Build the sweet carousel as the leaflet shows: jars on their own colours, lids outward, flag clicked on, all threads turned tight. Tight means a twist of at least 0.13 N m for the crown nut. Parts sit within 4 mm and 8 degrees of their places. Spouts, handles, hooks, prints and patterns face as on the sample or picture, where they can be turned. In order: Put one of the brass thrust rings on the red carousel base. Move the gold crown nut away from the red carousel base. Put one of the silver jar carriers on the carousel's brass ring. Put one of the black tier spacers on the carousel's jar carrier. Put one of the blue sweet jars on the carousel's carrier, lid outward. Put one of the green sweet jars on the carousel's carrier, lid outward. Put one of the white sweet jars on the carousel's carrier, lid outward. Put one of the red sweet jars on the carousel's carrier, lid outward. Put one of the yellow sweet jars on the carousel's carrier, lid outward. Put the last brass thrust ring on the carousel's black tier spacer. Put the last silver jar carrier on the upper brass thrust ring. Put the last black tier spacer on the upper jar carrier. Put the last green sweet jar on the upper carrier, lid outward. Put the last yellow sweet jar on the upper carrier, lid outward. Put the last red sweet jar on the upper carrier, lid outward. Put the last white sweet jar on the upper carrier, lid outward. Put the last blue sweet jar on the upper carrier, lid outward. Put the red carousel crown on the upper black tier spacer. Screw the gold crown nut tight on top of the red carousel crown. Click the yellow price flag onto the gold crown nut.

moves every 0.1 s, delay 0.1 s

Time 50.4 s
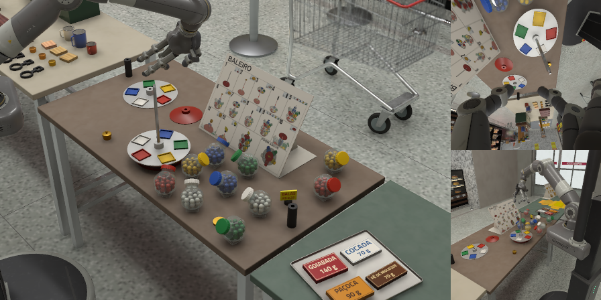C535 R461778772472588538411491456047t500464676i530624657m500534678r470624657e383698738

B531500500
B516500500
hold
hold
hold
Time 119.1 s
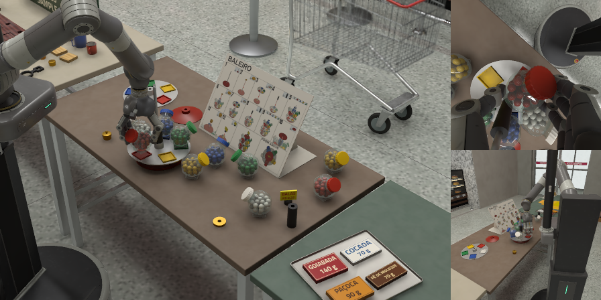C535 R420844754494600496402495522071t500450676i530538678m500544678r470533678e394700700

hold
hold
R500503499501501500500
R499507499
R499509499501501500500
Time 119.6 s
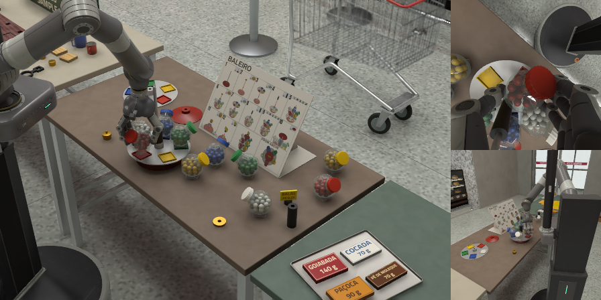C535 R420845754494600497403495523071t500450676i530538678m500544678r470533678e394700699

R499509500
R500507500
R500504500
R500501499
hold
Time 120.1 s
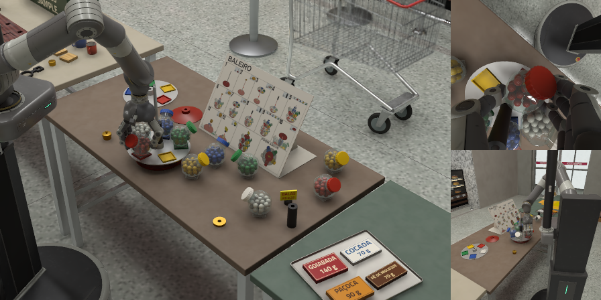C535 R420849754494600497403495523071t500450676i530538678m500544678r470533678e396703700

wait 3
R500500500t500513498i500494499m500493499r500493498
Rt500501500i500499500m500499500r500499500
R500500500t500499500i500501500m500501500r500501500
Rt500498500i500503500m500503500r500503500
Rt500497500i500504500m500504500r500504500
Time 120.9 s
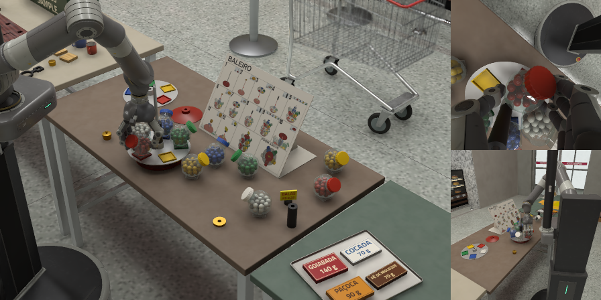C535 R420849754494600497403495523074t500448676i530540678m500546678r470535678e397703700

Rt500493500i500512500m500508500r500512500
Rt500490500i500518500m500509500r500520500
Rt500494500i500517499
Rt500499500i500507500
Ri500499500r500503500
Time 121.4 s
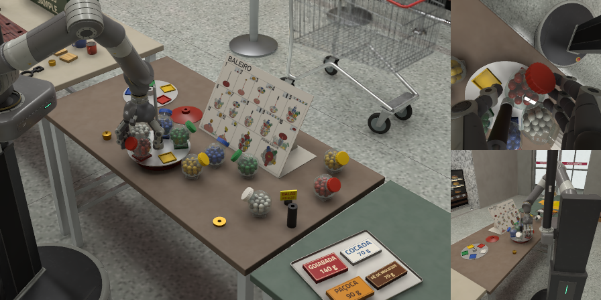C535 R420849754494600497403495523091t500440676i530557678m500555678r470553678e397703700

Rr500501500
hold
hold
R500494500t500502500i500499500m500499500r500499500
R500487500t500507500i500496500m500496500r500497500
R500476500t500503500i500498500m500498500r500499500
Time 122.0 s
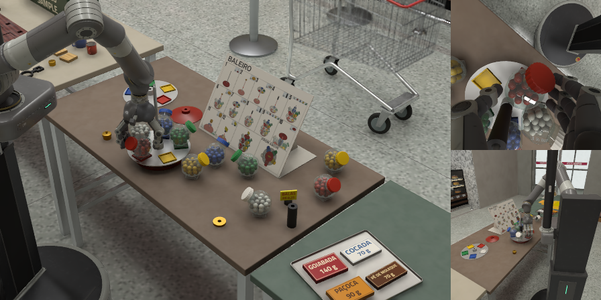C535 R420848754494600497403495523091t500441676i530556678m500556678r470556678e396703700

R499468499500502500500t500508500i500495500m500495500r500495500e484482490
R500466495500508500500t500499500i500500501m500501500r500500499
R501471490501514500500i500501500r500501500
R501478486502521500500r500502500
R501484482502527500500t500498500
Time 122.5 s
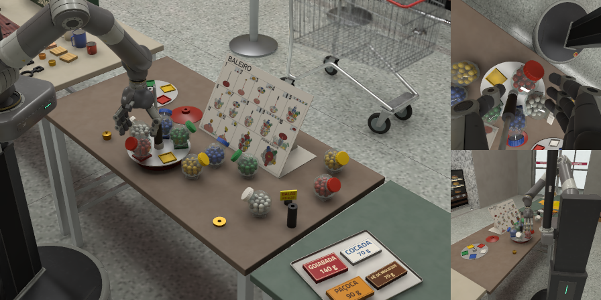C535 R420832752495600499406495534084t500446676i530554678m500553678r470553678e387692695

R502487481501530499500
R502487480501531499500
R501487480502530499500
R501487480501530498500
R502488481501530498500
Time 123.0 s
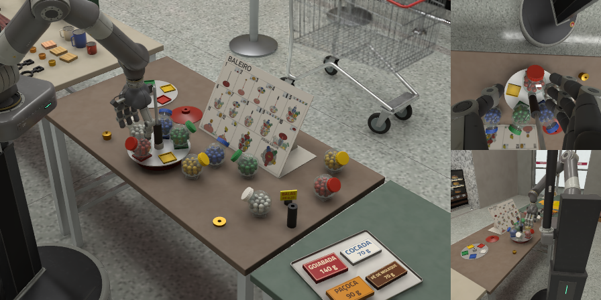C535 R421824742498600504439495579087t500444676i530554678m500554678r470554678e375684689

R503488484501530498500
R504490484500530498500
R504492485500530498500
R506493488500530498500
R508495490499530498500
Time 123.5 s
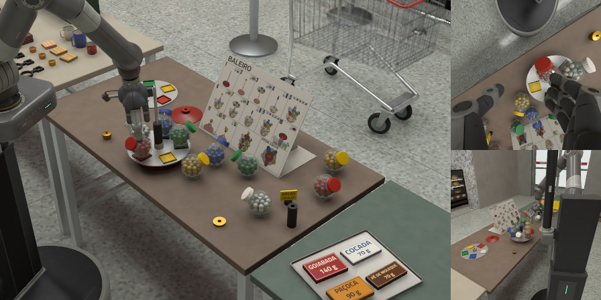C535 R423818732505600505494495600087t500444676i530555678m500554678r470554678e365675692

R509497492499530498500
R510498494499531498500
R511500495499531498500
R512502497499530498500
R513504499498530499500
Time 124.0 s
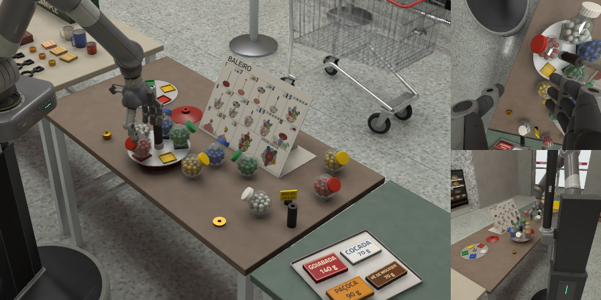C535 R429817727510599498556496583087t500444676i530555678m500554678r470554678e365673702

R515506500498530499500
R516508503498530498500
R517509504498530499500e518511515
R518510505498531499500e521514514
R519511506498531499500
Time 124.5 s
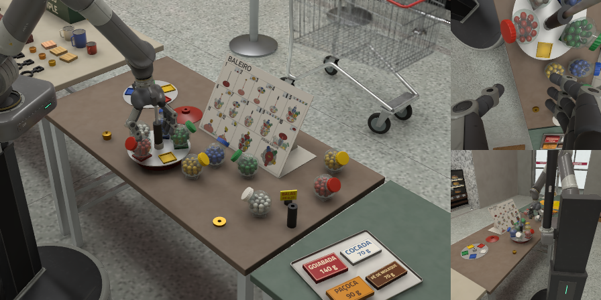C535 R437821728508599490590497543087t500444676i530554678m500554678r470554678e372677709

R519511506498530499500
R519510506497530500500
R519510505497531500500
R519511505498530500500
R519511505498530500500
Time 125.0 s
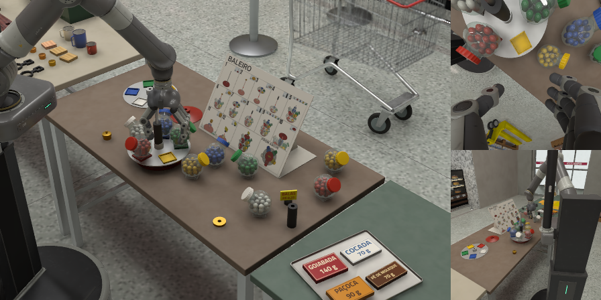C535 R448827731499598482598497478087t500444676i530555678m500554678r470554678e387689720

R519511505498530500500
R519511505498530500500
R519511505499530501500
R519511505499530501500
R520511504499530501500
